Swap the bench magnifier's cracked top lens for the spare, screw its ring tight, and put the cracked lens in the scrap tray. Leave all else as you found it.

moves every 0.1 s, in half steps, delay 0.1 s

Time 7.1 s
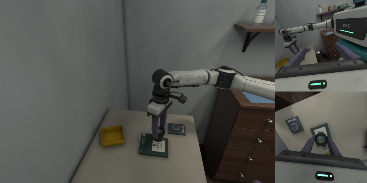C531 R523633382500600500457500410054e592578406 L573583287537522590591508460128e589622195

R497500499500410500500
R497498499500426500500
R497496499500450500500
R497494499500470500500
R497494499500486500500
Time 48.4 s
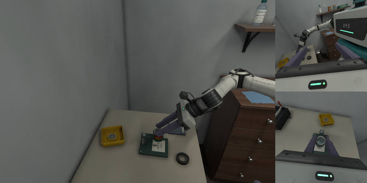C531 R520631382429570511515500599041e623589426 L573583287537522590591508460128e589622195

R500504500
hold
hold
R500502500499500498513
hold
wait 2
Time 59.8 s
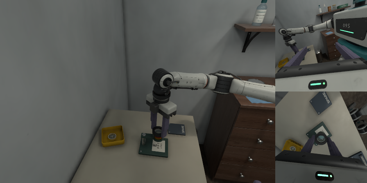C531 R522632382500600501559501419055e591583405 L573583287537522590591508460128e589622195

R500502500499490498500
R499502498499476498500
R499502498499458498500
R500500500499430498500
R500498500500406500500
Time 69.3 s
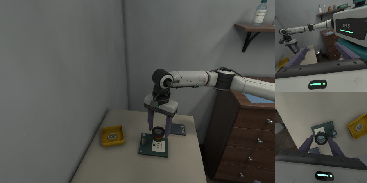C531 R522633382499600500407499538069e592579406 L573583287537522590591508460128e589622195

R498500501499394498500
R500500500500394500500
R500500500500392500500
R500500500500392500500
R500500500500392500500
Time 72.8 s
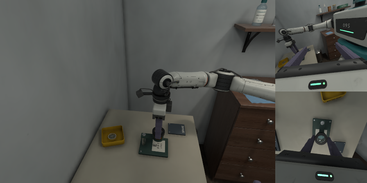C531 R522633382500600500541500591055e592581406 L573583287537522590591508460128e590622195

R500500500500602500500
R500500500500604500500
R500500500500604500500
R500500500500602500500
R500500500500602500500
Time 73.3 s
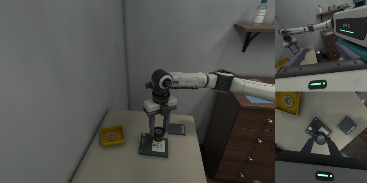C531 R522633382500600500596500527055e592582405 L573583287537522590591508460128e590622195

R500500500500602500500
R500500500500602500500
R500500500500600500500
R500500500500580500500
R500500500500554500500
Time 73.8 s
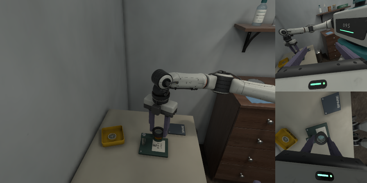C531 R522633382500600500572500431055e591583405 L573583287537522590591508460128e590622195

R500500500500528500500
hold
hold
R500500500500496500513
R500500500500490500500
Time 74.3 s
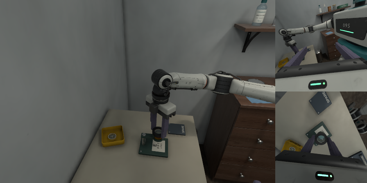C531 R522633382500600500558500419055e591584405 L573583287537522590591508460128e590622195

R500500500500476500500
R500500500500458500500
R500500500500430500500
R501500502500408500500
R500500500500400500500
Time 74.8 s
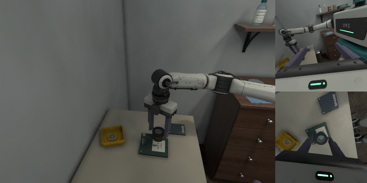C531 R522633382500600500587500451068e591583405 L573583287537522590591508460128e590622195

R500500500500398500500
R500500500500398500500
R500500500500398500500
R500500500500398500500
R500498500500398500500
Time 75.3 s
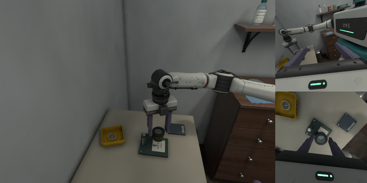C531 R522633382501600500590499544068e591582405 L573583287537522590591508460128e590622195

R500500500498396501500
R500500500498396501500
R500500500500398500500
R500500500500398500500
R500500500500398500500
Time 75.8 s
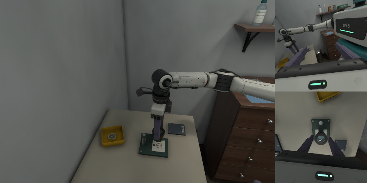C531 R522633382500600500514500599068e592581406 L573583287537522590591508460128e590622195

R500500500500398500500
R500500500500398500500
R500500500500398500500
R500500500498398501500
R500500500498398501500
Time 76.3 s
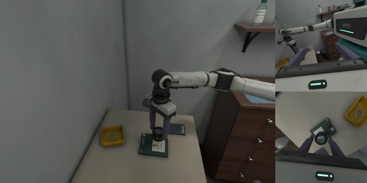C531 R522633382500600500426500567068e592580406 L573583287537522590591508460128e590622195

R500500500500396500500
R500500500500396500500
R500500500500398500500
R500500500500398500500
R500500500500398500500
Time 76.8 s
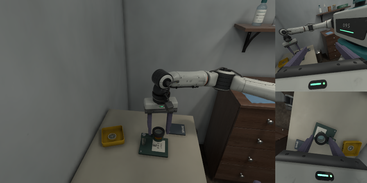C531 R522633382500600500403500476068e592579406 L573583287537522590591508460128e590622195

R500500500500400500500
R500500500500414500500
R500500500500432500460
R500500500500452500460
R500500500500470500460
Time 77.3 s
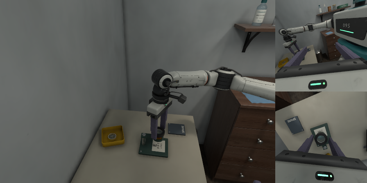C531 R522633382500600499445500417068e592579406 L573583287537522590591508460128e590622195

R500500500500490500460
R500500500500506500490
R500500500500524500490
R500500500500544500490
R500500500500570500500
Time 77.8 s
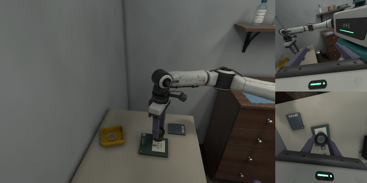C531 R522633382500600499449500414055e592579406 L573583287537522590591508460128e590622195

R500500500500590500500
R500500500500598500500
R500500500500602500500
R500500500500602500500e498494501
R500500500500602500500
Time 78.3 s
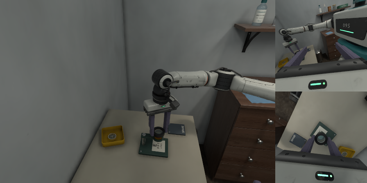C531 R522633382500600500401500488055e592579406 L573583287537522590591508460128e589622195

R500500500500602500500
R500500500500600500500
R500500500500600500500
R500500500500602500500
R500500500500602500500
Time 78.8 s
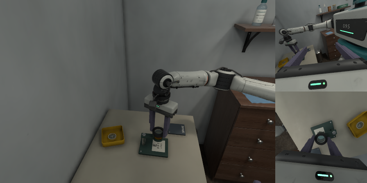C531 R522633382499600500433500575055e592580406 L573583287537522590591508460128e589622195

R500500500500602500500
R500500500500602500500
R500500500500602500500
R500500500500602500500
R500500500500602500500
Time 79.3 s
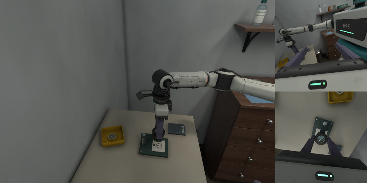C531 R522633382500600501524500597055e592581406 L573583287537522590591508460128e589622195

R500500500500602500500
R500500500500600500500
R500500500500600500500
R500500500500600500500
R500500500500590500500
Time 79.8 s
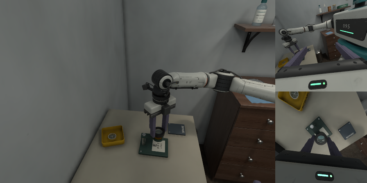C531 R522633382500600501593500537055e592582405 L573583287537522590591508460128e589622195

R500500500500578500500
R500500500500564500500
R500500500500552500500
R500500500500546500500
R500500500500540500500
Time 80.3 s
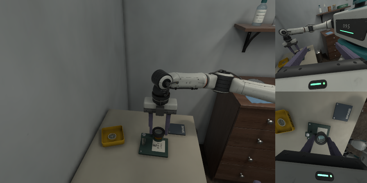C531 R522633382500600500598500482056e591582405 L573583287537522590591508460128e589622195

R500500500500530500500
R501500502500526500500
hold
hold
hold
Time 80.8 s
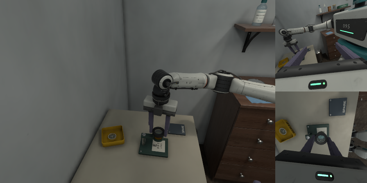C531 R522633381500600500593500463055e592583405 L573583287537522590591508460128e589622195

R501500502500510500521
hold
hold
hold
hold
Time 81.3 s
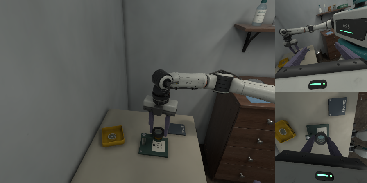C531 R522633382500600500592500461072e592583406 L573583287537522590591508460128e589622195

hold
hold
hold
hold
R499490498
R500476500
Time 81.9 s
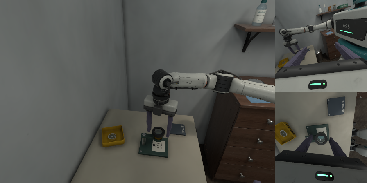C531 R522633382500600500591500459076e592583406 L573583287537522590591508460128e589622195

R498460501503496505500
R498450501507490510524
R498442501511486517500
R501440502511482523500
R503446501512480525500
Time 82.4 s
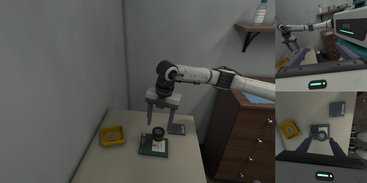C531 R522620382489599505593512467087e595577409 L573583287537522590591508460128e589622195

R503454501515480526500
R504460498515480526500
R506466499515480526500
R506472499513478527500
R507476496513478527500
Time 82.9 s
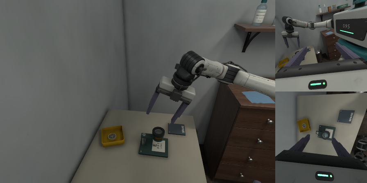C531 R523609382462592514591539489100e604576417 L573583287537522590591508460128e589622195

R511478495514480524500
R513482496514480524500
R512490497511482523500
R510496497509486518500
R507502496506490513500
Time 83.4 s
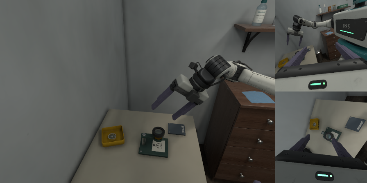C531 R526604381439578515579560511100e615578423 L573583287537522590591508460128e589622195

R504508498504494507500
R502508499
hold
hold
hold
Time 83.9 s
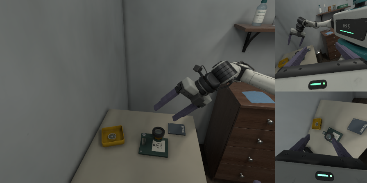C531 R527605380435575515576563515100e618579424 L573583287537522590591508460128e589622195

hold
hold
hold
hold
hold
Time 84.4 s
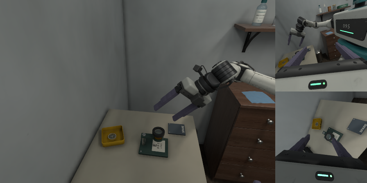C531 R527605380435575515576563515100e617579424 L573583287537522590591508460128e589622195

hold
hold
hold
hold
hold
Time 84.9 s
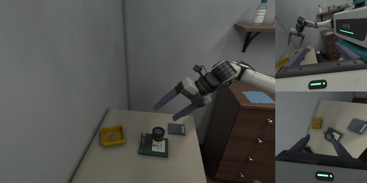C531 R527605380435575515576563515100e617579424 L573583287537522590591508460128e589622195

done
